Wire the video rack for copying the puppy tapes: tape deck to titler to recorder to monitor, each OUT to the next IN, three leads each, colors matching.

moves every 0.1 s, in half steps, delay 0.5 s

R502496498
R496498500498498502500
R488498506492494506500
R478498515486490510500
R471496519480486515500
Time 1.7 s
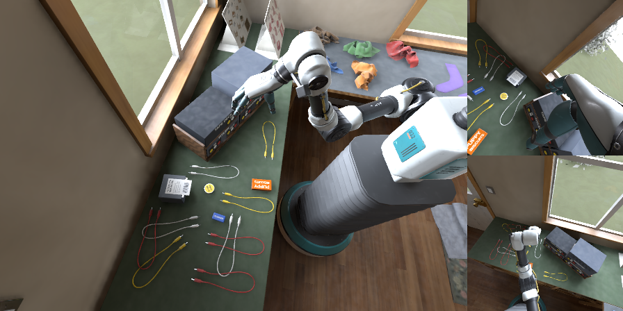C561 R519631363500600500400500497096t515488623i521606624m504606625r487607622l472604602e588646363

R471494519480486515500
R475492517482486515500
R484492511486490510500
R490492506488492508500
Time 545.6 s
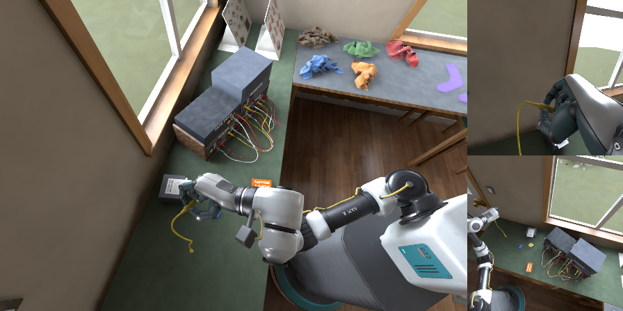C561 R474624283435574480439467572001t518535606i519557608m507545563r490543555l478542551e553670275

R539582507496494511500t502511495i502490494
R555580543495500507500t501506497i500494497
R565578565493502503500
R566574569493502497500t502507496i500493496
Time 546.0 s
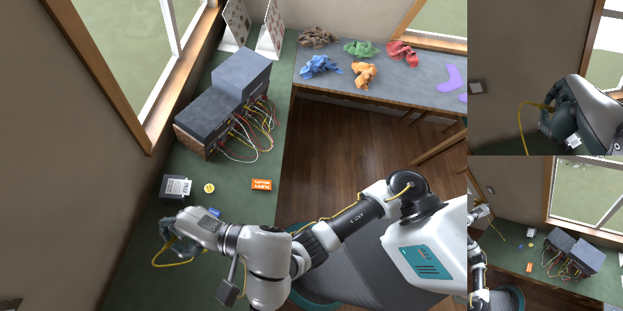C561 R466625263434572477437463568001t518535606i519557608m507545563r490543555l478542551e557667265

R569570568494500491500t502509495i501492495
R571570566496498487500t502511494i502490494
R573566565499498484500t502512494i502489494
R575566565501498482500t502514493i502488493
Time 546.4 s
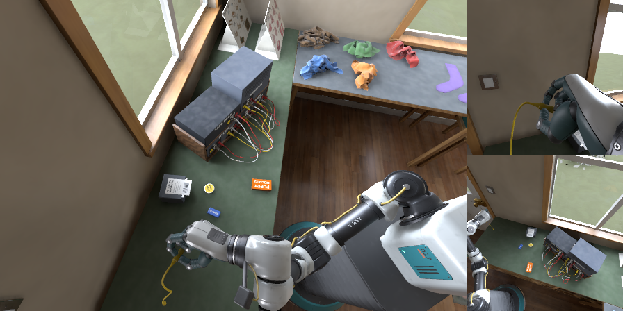C561 R471639261430566472436460565000t518535606i520556608m507545563r490543555l478542551e565684265

R574566563504498480500i499487491
R572570560506498479500t502516491i498486491
R571572556506502479500i502486492
R570578552508504479500
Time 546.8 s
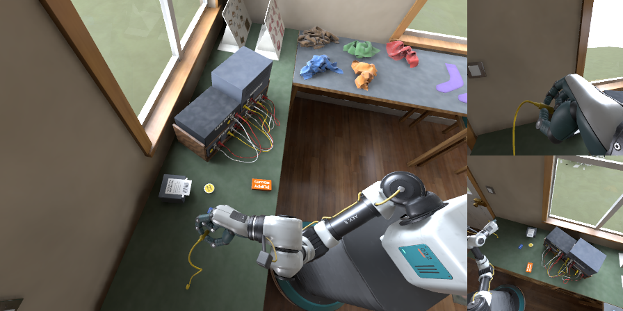C561 R484653274432567469435465567000t519535606i519556607m507545563r490543555l478542551e572699274

R567584547508506481500
R563588542508506481500t502514493i501487493
R560592540506508481500t502512494i501489494
R555596535506508481500t502507496i500493496m500501499
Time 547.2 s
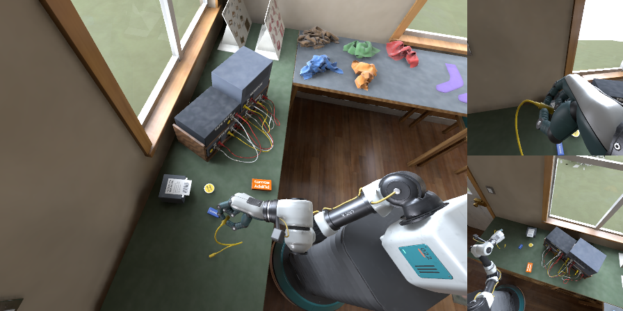C561 R498667287441575470430472566000t519535606i519556607m507545563r490543555l478542551e578710287

R549602530506508481500t502507497m500501500
R544604525506506481500
R539608521504504480500
R532612516501502482500
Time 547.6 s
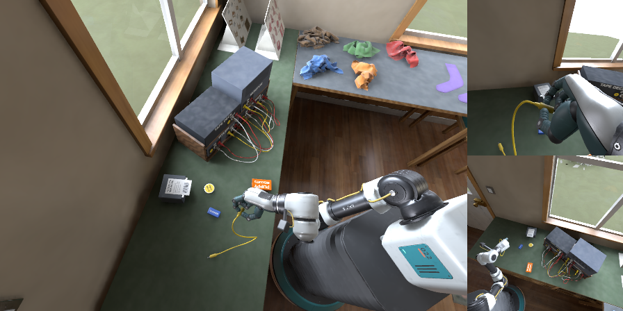C561 R510684297450583475429478567000t518535606i520556608m507545563r490543555l478542551e590719301

R524614513501498484500
R519618510499496486500
R517616509496496487500
R516616511494496489500
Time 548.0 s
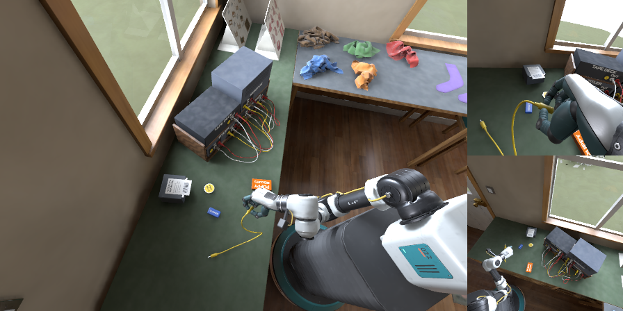C561 R520704303460590480430484570001t519535606i519556608m506546562r490543555l478542551e607725312

R521612518496496489500t501509495
R525608527499496492500
R527596527499496494500t501510495i501491496
R526578525500496498500t501509496i501492496
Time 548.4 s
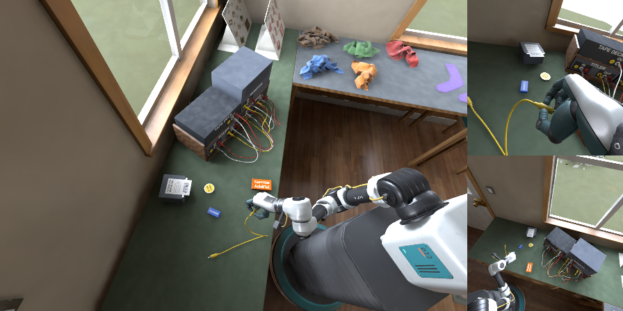C561 R526726306471594481428492569001t519535607i519556608m506546563r490543555l478542551e622726322

R519556518t501507497i501493497
R514538513i501493496
R507518507
Rt500507497
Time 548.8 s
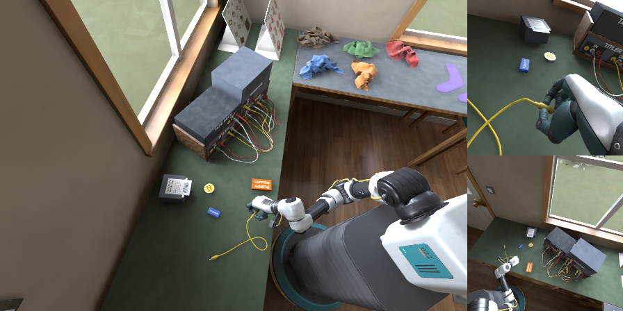C561 R530748310478595477426499568001t519535606i519556608m506546563r490543555l478542551e632723331

hold
hold
hold
hold
